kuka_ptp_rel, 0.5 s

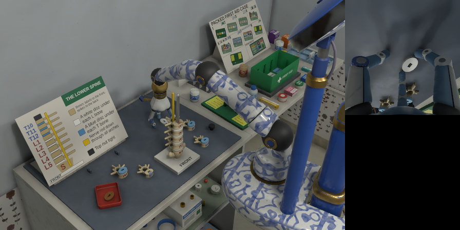R joints 5 59 -12 65 12 57 88, 642 -117 823, -1 0 -100, -28 -96 0, 63, tips 0 -40 147, 35 18 146, -35 19 146. Torso joints 521. Base. Camera -268 1214 2102, 43 -67 -61, -85 -53 -1

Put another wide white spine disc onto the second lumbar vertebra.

PTP_REL {A1 0.12, A2 -0.13, A3 -0.12, A4 0.36, A5 0.10, A6 -0.23, A7 0.19}
GRIP(42.4)
SET_thumb({thumb_x 0.0, thumb_y 12.3, thumb_z -1.1})
SET_index({index_x -11.5, index_y -6.4, index_z -0.2})
SET_middle({middle_x 11.9, middle_y -6.6, middle_z -0.3})
